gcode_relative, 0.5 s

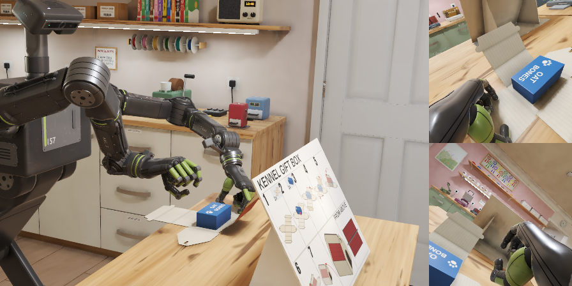R 507 -7 112, 73 0 -69, 69 -1 73, 10, tips 17 29 107, 18 65 108, 7 44 75, -10 40 66, -22 39 60. L 531 195 0, -14 -35 -93, -94 35 1, 32, tips 15 -15 108, 16 -79 108, 6 -44 74, -10 -40 66, -21 -39 59. Base. Camera 1065 -1198 529, -38 90 -22, 92 40 3

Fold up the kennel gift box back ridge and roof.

T1 G91 G1 X-12.3 Y-6.0 Z9.7 A-0.1 B2.1 C-0.6 S9.9
T2 G91 G1 X-0.4 Y0.2 Z0.2 A0.0 B0.0 C0.0 S31.5
